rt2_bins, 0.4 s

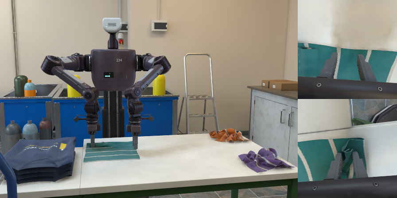R 444 -139 819, 0 0 -100, -100 1 0, 20. L 559 87 837, 0 0 -100, 100 -1 0, 39. Base. Camera 2176 -100 1349, -97 16 -16, 16 99 0

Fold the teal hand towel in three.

0 129 128 134 128 128 128 165 128 128 128 128 128 128 165 128 128 128
